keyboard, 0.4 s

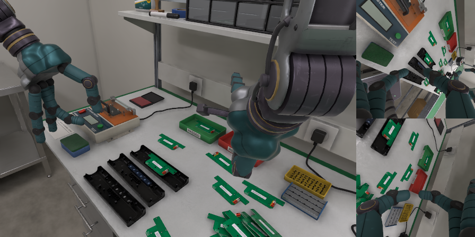R 174 340 493, 6 71 70, 18 -70 69, 23, tips 0 -30 208, 37 163 208, 0 21 211, -37 163 208. L -282 355 630, 58 81 -8, 81 -58 2, 47, tips 0 40 232, 37 -163 207, 0 -35 234, -37 -163 208. Camera 524, 1 50 86, 100 -3 0

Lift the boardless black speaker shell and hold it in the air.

R> w1 x7 thumb 0 2 -1 index 0 -1 1 middle 0 -3 -1 ring 0 -1 0 L> d16 f7 s6 k9 q10 j9 z3
